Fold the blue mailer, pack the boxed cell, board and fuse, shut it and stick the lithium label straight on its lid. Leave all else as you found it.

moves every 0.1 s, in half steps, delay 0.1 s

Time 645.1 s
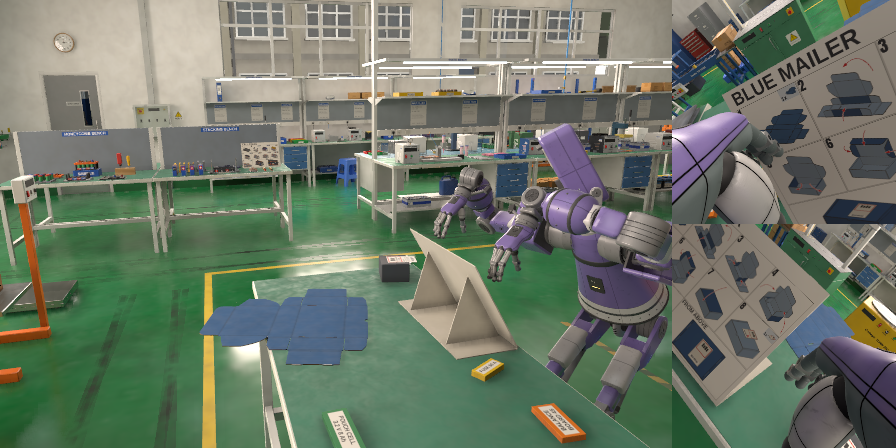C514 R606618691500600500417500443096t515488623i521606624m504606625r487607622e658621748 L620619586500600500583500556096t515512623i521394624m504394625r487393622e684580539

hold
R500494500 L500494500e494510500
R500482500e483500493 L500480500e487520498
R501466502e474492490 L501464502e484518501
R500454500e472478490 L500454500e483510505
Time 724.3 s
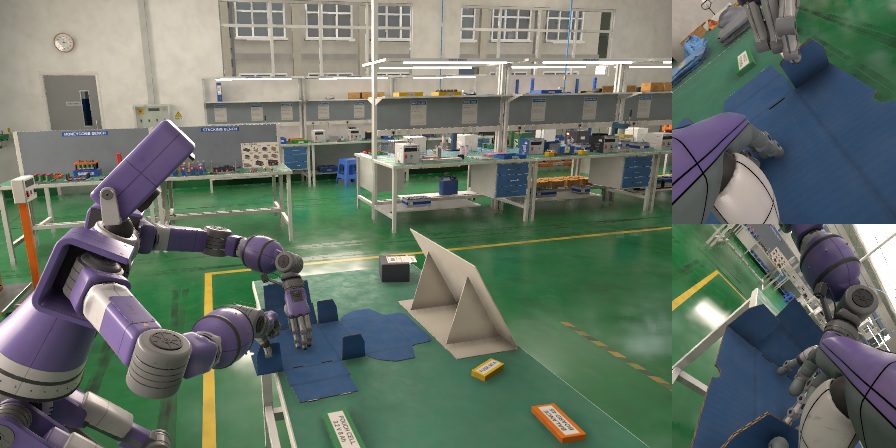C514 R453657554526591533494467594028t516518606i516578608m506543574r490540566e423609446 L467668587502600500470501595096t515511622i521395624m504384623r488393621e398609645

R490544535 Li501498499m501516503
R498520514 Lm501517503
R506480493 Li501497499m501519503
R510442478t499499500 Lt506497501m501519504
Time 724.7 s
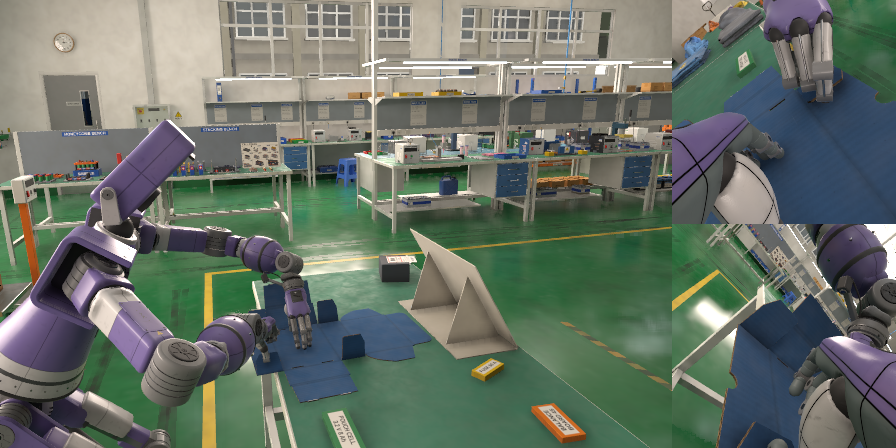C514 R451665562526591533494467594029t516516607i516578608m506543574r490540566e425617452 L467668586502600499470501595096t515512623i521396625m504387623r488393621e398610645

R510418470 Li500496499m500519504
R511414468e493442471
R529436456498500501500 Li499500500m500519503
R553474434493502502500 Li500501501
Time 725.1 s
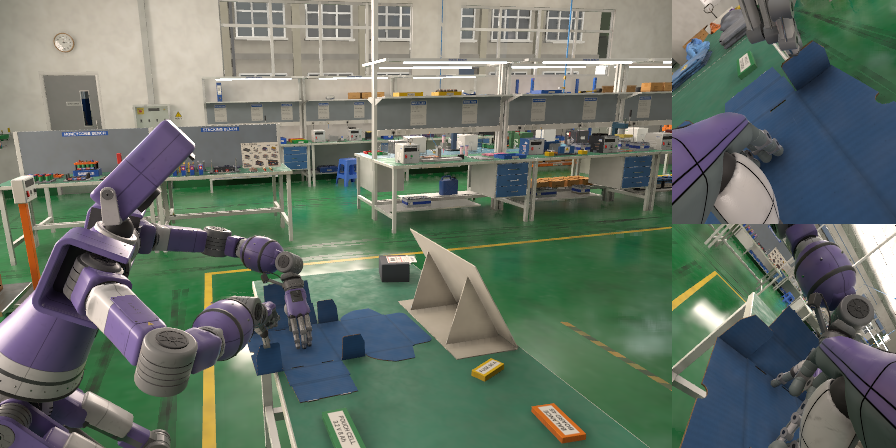C514 R453649556526591533494467594030t516516607i516578608m506543574r490540566e424606446 L467668586502600498470502595096t515512622i521393624m504391624r488393621e397610645

R568498419491504502500 Lm501519503
R574504412489502501500 Lm501520503
R575506415487502501500
R574512419487504501500 Lt506496501m501521503
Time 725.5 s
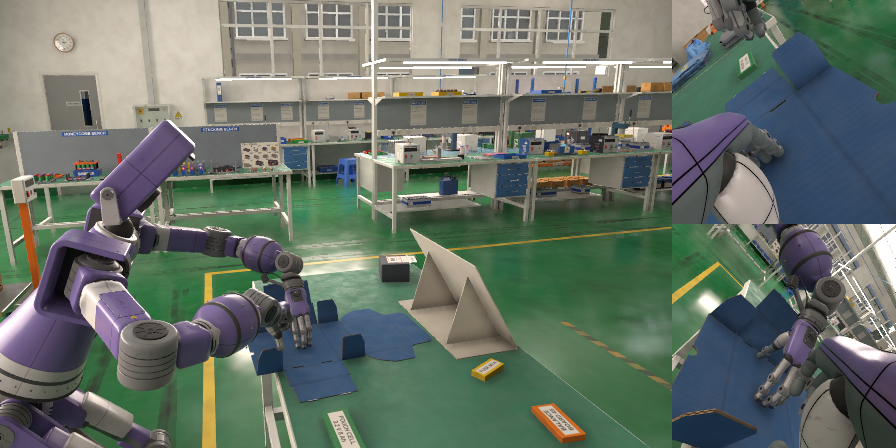C514 R466646539526593527496473596030t516516607i516578608m506543574r490540566e419601440 L467668586502600498470502595096t515512622i521394624m504391624r488393621e397610645

R572532428490504499500
R572556441490502499500 Lm500522503
R568576456487502501500e524520525
R566584464487504501500e528526533
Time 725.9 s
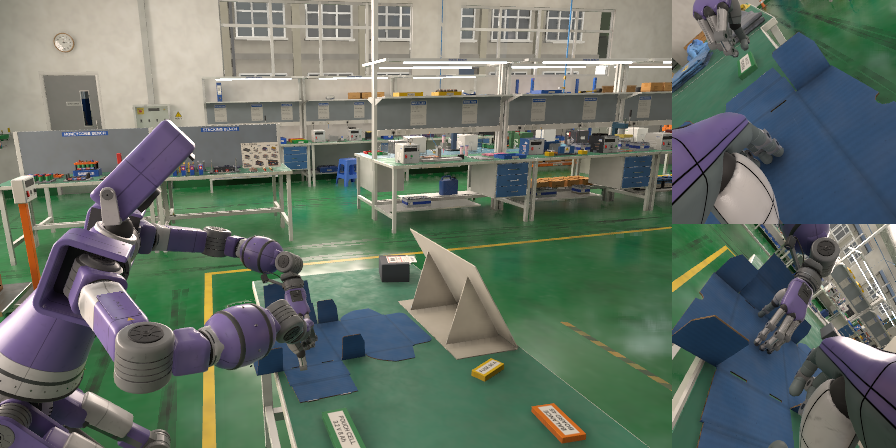C514 R479651524526594521498479598030t516516607i516578608m506543574r490540566e419602441 L467667587503600498470503595096t515512623i521394624m504393625r488393621e397610645

R551580475490504499500e521528529
R529568485e515528523 Lt505497500
R513544497e507516512 Lm499515503
R504518509 Lt506498500
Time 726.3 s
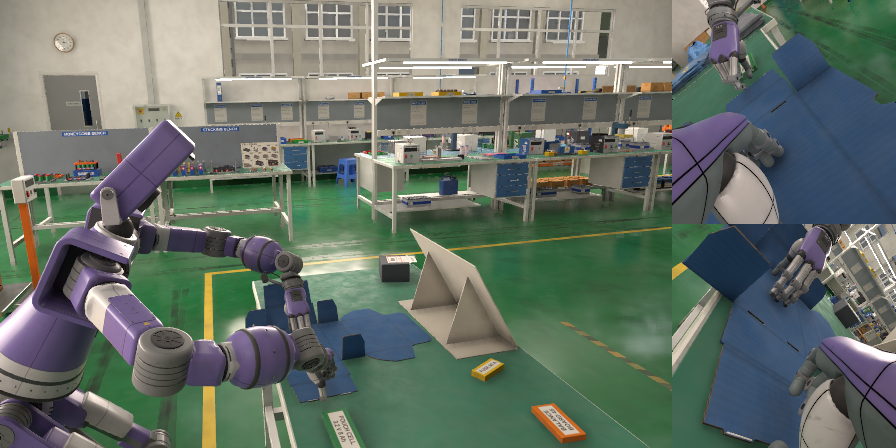C514 R492669517526596513500486599030t516516607i516578608m506543574r490540566e424608447 L467667587503600497471503596096t516511623i521394624m505398625r488393621e397610645

R498504514 Lm499513503
R498504516t501500500 Lm499512503
R498502514 Lt505497501m499511503
Rt501501500 Lm499510502
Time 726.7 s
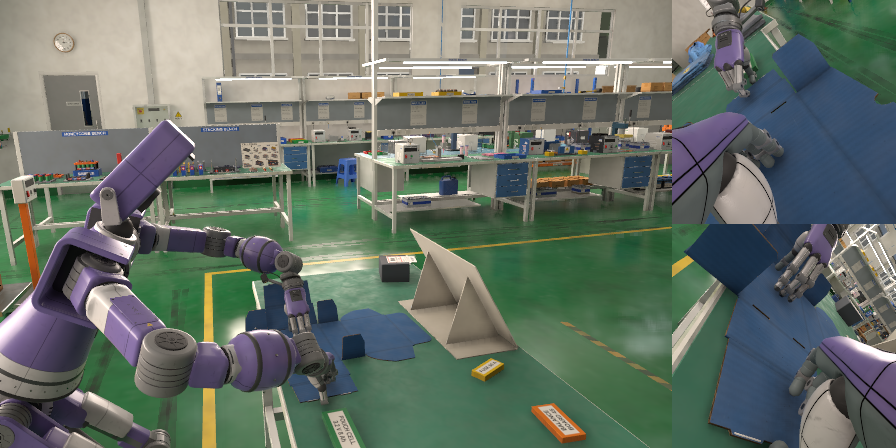C514 R492671519526596513500487599030t515515607i516578608m506543574r490540566e424609448 L467667587503600497470504595096t516511622i521394624m505398626r488393621e397610645

Lt502497500m498509502
Lt502497500m498507502
Rt502502499 Lm498506502
hold
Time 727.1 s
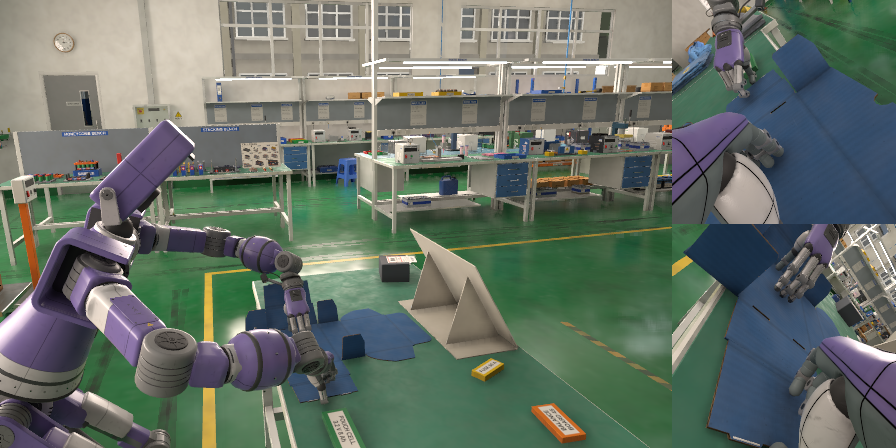C514 R491671519527596512500487599031t515515607i516578608m506543574r490540566e424609448 L466667587503600497470503595096t516511622i521394624m504398626r488393621e397610645

Rt502503499 Lm499505502
Rt502503499
Lm498504502
Lm498503502
hold
Rt503503498 Lm498502502
Lm498501502
R500500508502500501500
R499490510508498502500 Lm498500501
R497478510514496502500
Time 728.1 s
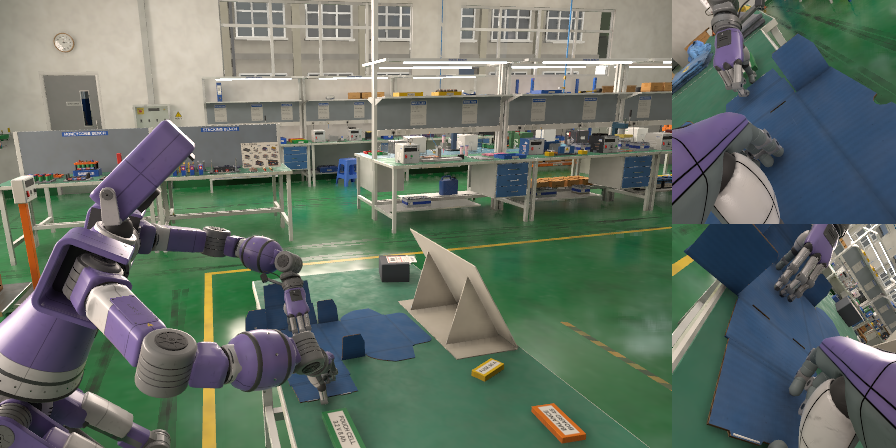C514 R492671519527596513500487599030t516516607i516578608m506543574r490540566e424609447 L466667587503600497470503595096t516510622i521394624m504397626r488393621e397610646

R494470513521494500500t502503498 Lm498499501
R494466515527494501500
R492464521531492502500 Lm498498502
R491462525533492501500 Lm498497502
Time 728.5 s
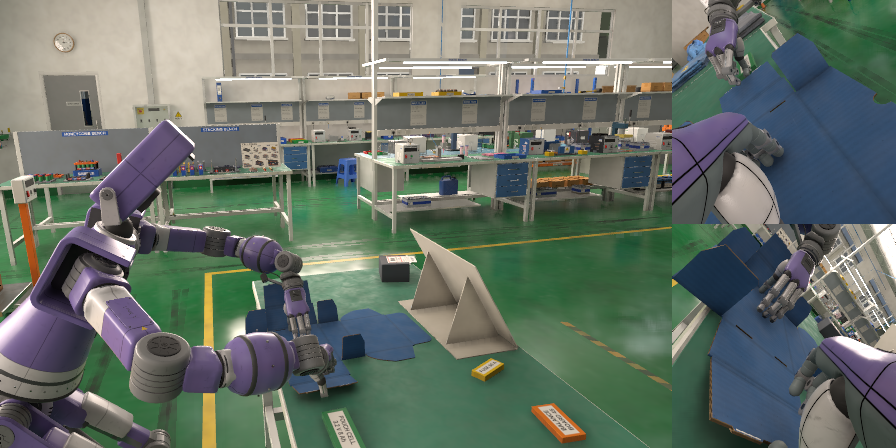C514 R491664519526593527496473596030t516516607i516578608m506543574r490540566e422610446 L466667587502600498470503595096t516510622i521394624m504396625r488393621e397610645

R491466526534492499500
R487466534534490499500 Lm498497501
R483460553527492499500e501508504 Lm498496501
R479454567518496501500t502500499
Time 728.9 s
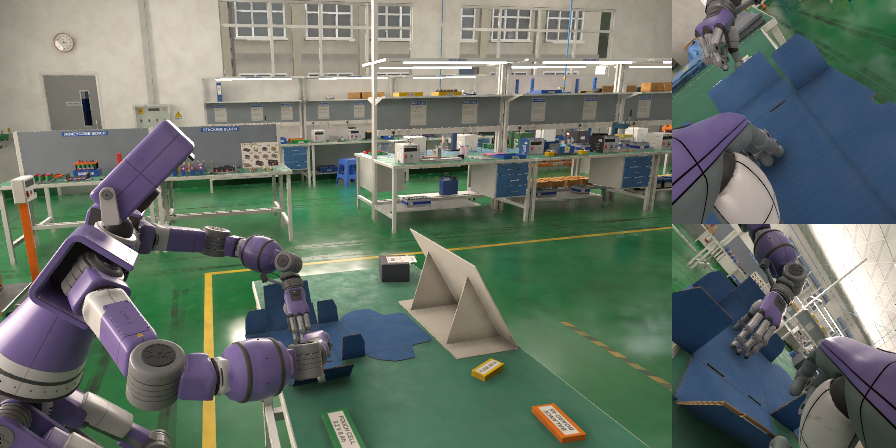C514 R488654526524582551489450586027t516519606i516578608m506543574r490540566e420613445 L466667587502600498470503595096t516509622i521394624m504396626r488393621e397610646

R481442567510498501500t501499500 Lm497496501
R479436567t500498500
R480444571 Lm497495500
R478456579t499498500
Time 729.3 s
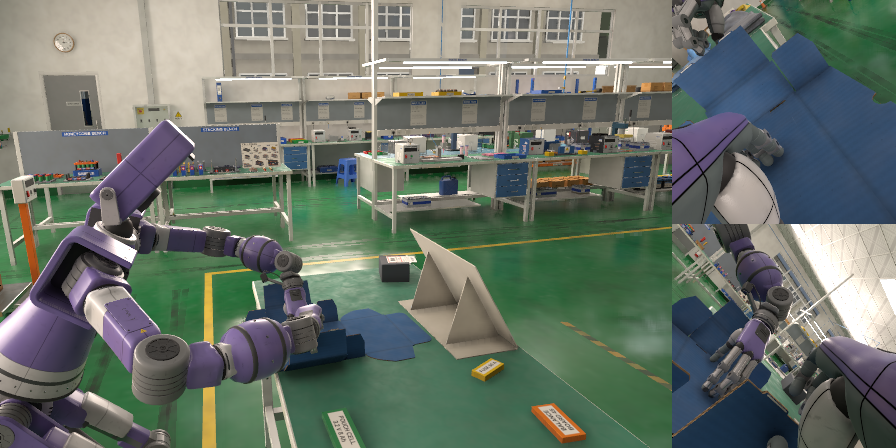C514 R483641541523579556488445582028t518518606i516578608m506543574r490540566e422612446 L466667587502600498470503595096t516509622i521394624m504395626r488393621e397610646

R478470581e525484521
R474482586t499498500
R476500587 Lm497494500
R478512579
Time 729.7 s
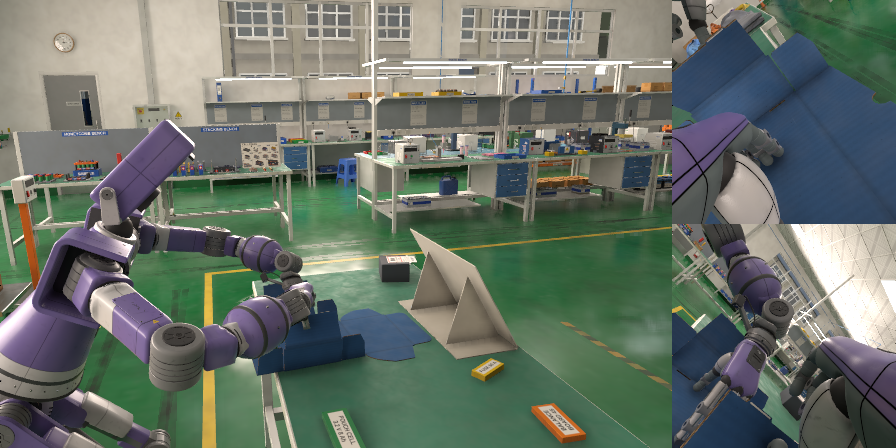C514 R477635559523579557488445582030t516516607i516578608m506543574r490540566e428608452 L466667587502600498470502595096t516508622i521394624m504395625r488393621e397610645

R487510546
R499494512 Lm497494501
R508454486e501468488 Lm497493501
R508424469498498499500t500503499i501497500
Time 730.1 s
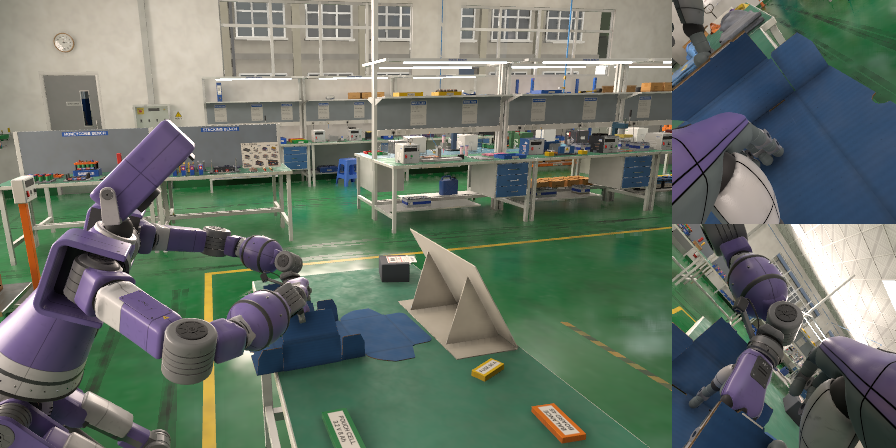C514 R475634567523579557488445582030t516516607i516578608m506543574r490540566e432609457 L466667587502600498470502595096t516508622i521394624m504395625r488393621e397610645

R489452441486494498500t501509499i501491500
R470500421474490497500t500508500i500496500
R459526416468486497500t500506499i500495498m500500499r500501498
R454538425468486497500t500498500i500497500m500501500r500501500
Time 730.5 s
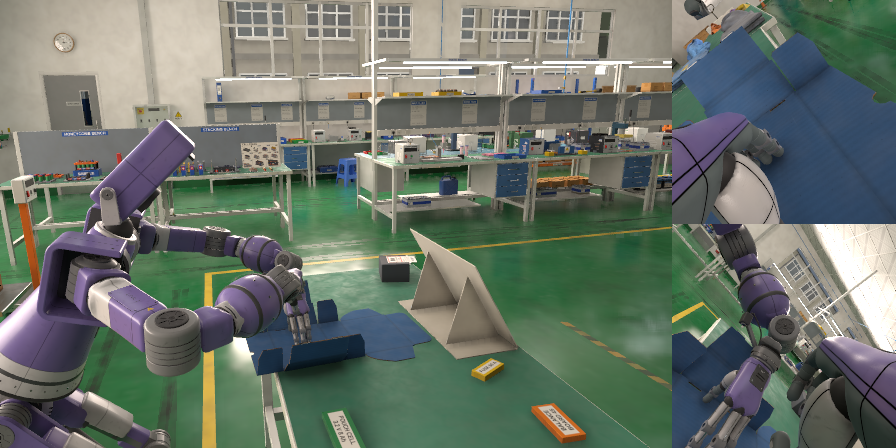C514 R470627553523585547483456588019t516523606i517572608m506543574r490540566e428600449 L466667587502600498470502595096t516509622i521394624m503391626r488393621e397610646

R447556442466486497500t500499500i500495500m500500501 Lm498497500
R442572461466484497500t500500501i500496501m500500501r500500501e484490483 Lm499499500
R442580476468484497500t500504500e495492495 Lm499500500
R448576484470488496500t501504500i500499500e500500500 Lm499501500
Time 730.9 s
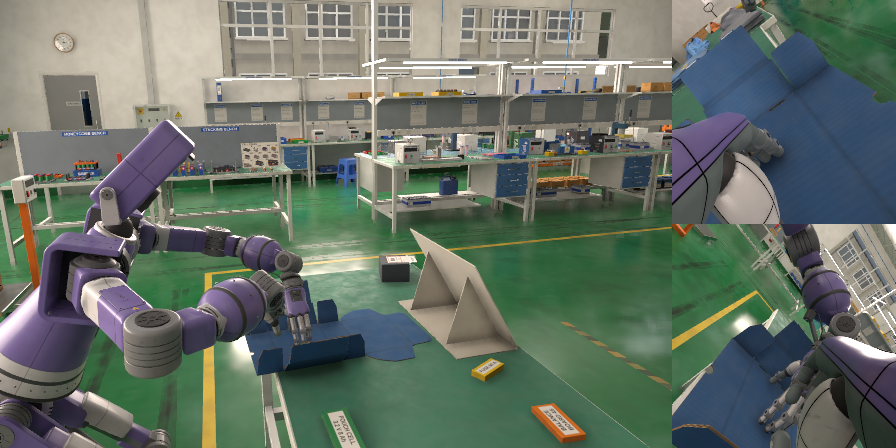C514 R458640541521594527471479594017t516524607i517567608m506544575r490541566e422596442 L466667587502600499470502595096t516509622i521394624m503389625r488393621e397610645

R471544492482494499500t501506498i501494498m500500499r500500499 Lm500502501
R492516500t501511496i502488495m500500497r500500497 Lm500503501
Rt500499500i500499500m500500499r500499500 Lm500504502
Rt500497502i499506502m500500501 Lm500505502
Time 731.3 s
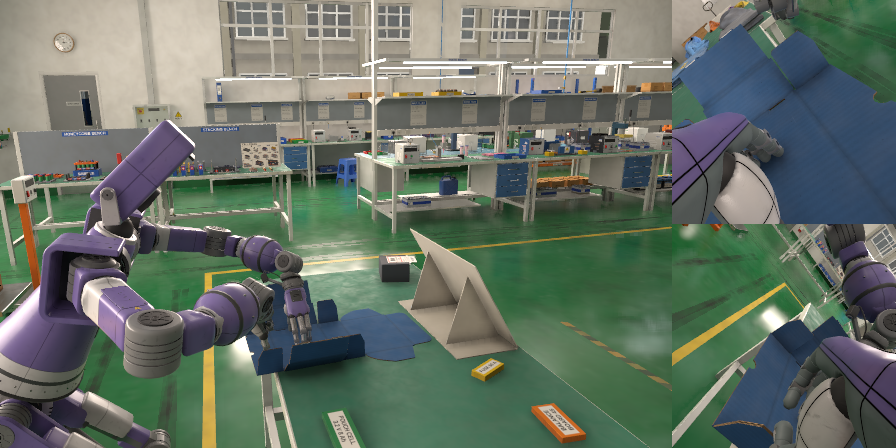C514 R452648539521596518467490594003t517533604i519558605m506543573r490541564e422597442 L466667587502600499470501595096t516509622i521394624m503389624r488393621e397610645

Rr500500502 Lm500506502
hold
R504502501 Lm501507503
R506502502 Lm501508503
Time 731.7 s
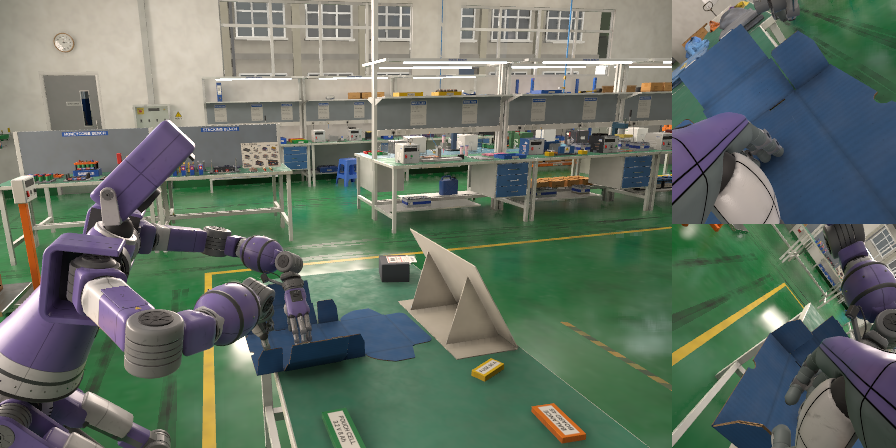C514 R452648539521596518467490594012t517528607i517566608m506543574r490540566e422597442 L466667587502600499470501595096t517510622i521394624m503390624r488393621e397610645

hold
Lm501509503
Lm501510503
hold
Lm501511503
Lm501512503
Lt501498500
Lm501513503
Lt501498501
Lt501498501m501514503
Lm501514503
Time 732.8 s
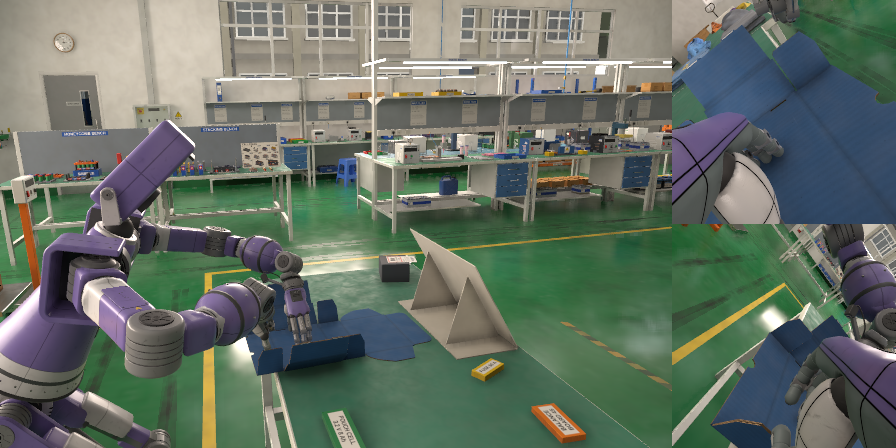C514 R453648539521596518467490594012t517528607i517566608m506543574r490540566e422597442 L467667587502600498469502595096t517511622i521394624m504391625r488393621e397610645

Lm501514503
Lm501514503
Lm502515503
hold
Lm502516503
Lt500497500
Lm501517503
hold
Lt500497501
Lm502518503
R502508501500498500500
R502524501 Lm502518503
R502540499
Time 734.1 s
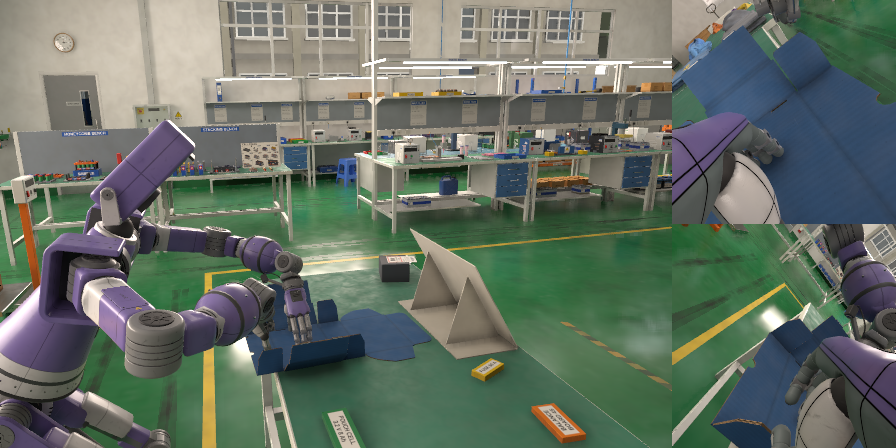C514 R453649539521596518467490594012t517528607i517566608m506543574r490540566e422597442 L467667586502600498469503595096t517512622i521394624m504392625r488393621e397610645

R502548499 Lm502519502
R502542499
R502522499 Lt499496500
R502508501
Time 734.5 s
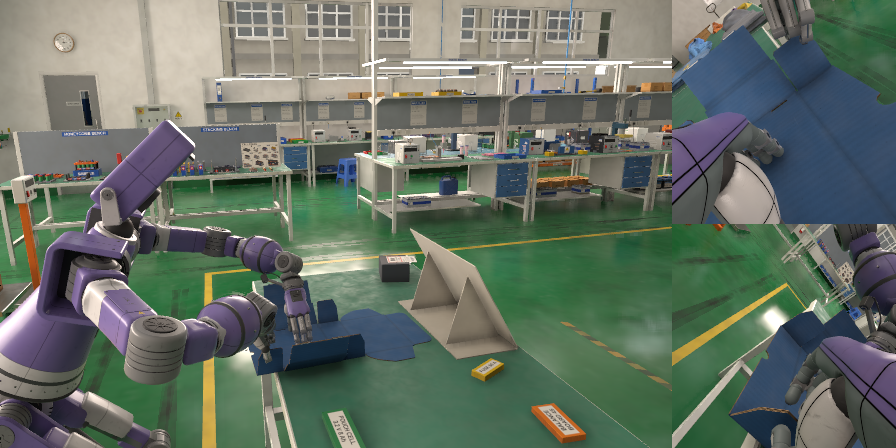C514 R453657538521596518467490594012t517528607i517566608m506543574r490540566e422600443 L467667586502600498469503595096t517512622i521394624m504392625r488393621e397610645

Lm502520502
Rt500504500i500496500 Lt499496501
Rt500505500i500495500 Lm501519503
Ri501495500
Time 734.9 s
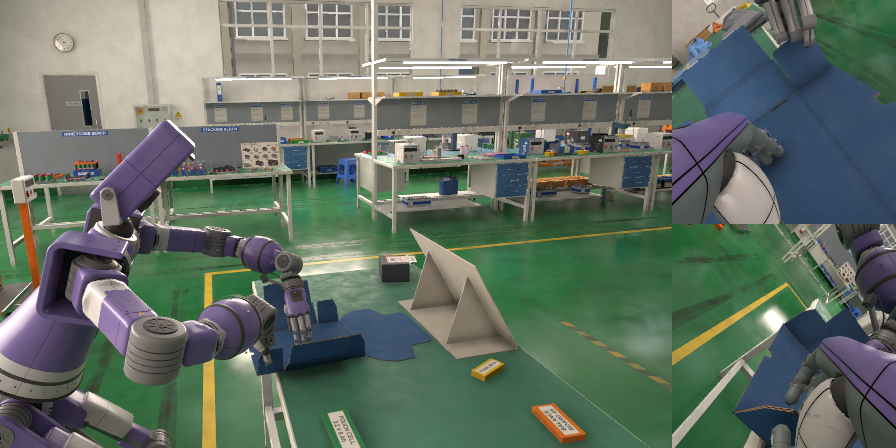C514 R453658538521596518467490594011t517528607i517566608m506543574r490540566e422600443 L467667587502600498469503595096t516511622i521394624m504395625r488393621e397610645

Ri501495500 Lm501515503
Rt500501500i501495500
Rt500502500i500495500 Lm501514503
Rt500503500i500495500 Lm501513503
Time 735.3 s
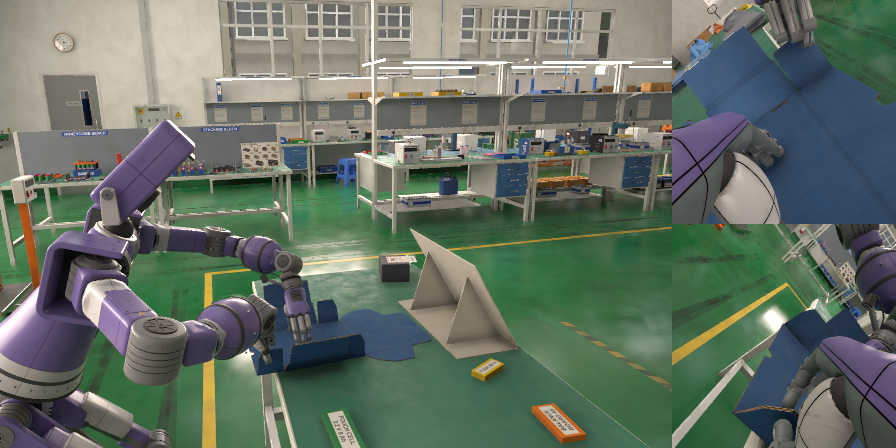C514 R453658538521596518467490594003t517533607i519559608m506543574r490540566e422600443 L467667587503600497469503595096t516511622i521394624m504397625r488393621e397610645

Rt500503500i500495500 Lt498497500
Rt500503500i501495500 Lm501512502
Rt500503500
Rt500503499 Lt498497501m501511502
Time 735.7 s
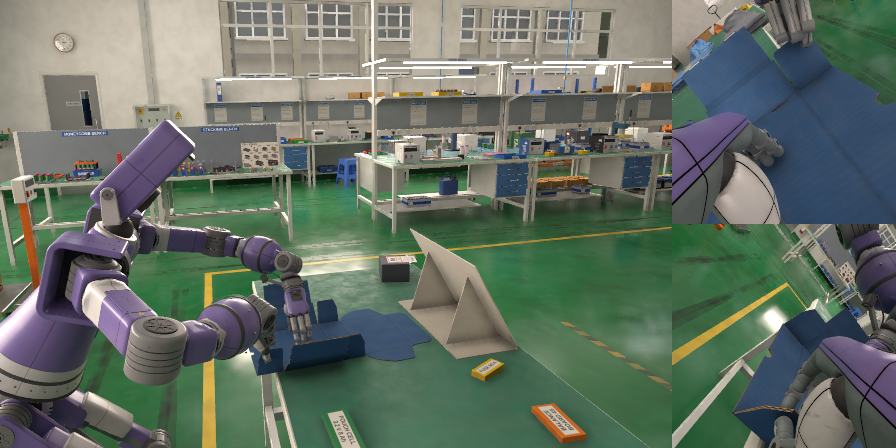C514 R453658538521596518467490594000t517536607i519553608m506543574r490540566e422600443 L467667587503600497469503595096t516511622i521394624m504396626r488393621e397610646

Rt500503497i500496497r500500499
Rt501508494i502491493m500500497r500500497 Lm501510502
Rt502513491i503486490
R503500503m500500497r500500497 Lm501509502
R511494505t502514492i503485490m500500497r500500497 Lm501508502
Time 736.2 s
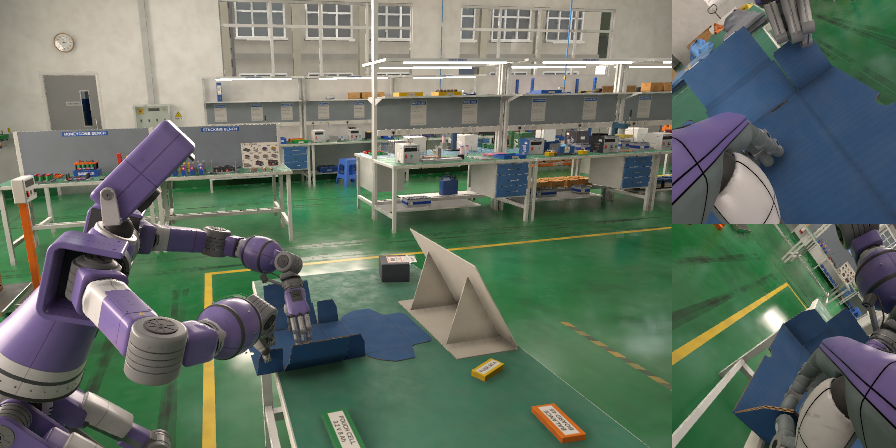C514 R453658538521596518467490594000t518538606i519552608m506544572r490540564e422600443 L467667587503600497469503595096t516511622i521394624m504396626r488393621e397610646

R522488510m500500497r500500497
R535484516m500500497r500500497 Lt498497500m501507502
R546484521m500500497r500501497 Lm501507503
R552490523 Lt498497500
